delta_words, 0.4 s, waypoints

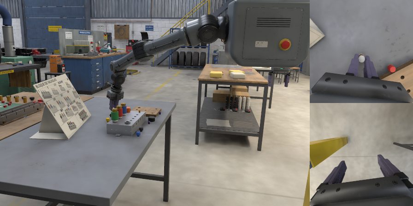R 800 280 1749, 0 100 0, -100 0 5, 94. L -259 441 1701, -19 96 22, 77 0 64, 19. Base. Camera 485, 0 23 97, 100 -2 0

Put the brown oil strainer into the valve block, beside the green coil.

R right 0 L up 16 near 1 tipaway 0 close 6 B500500500
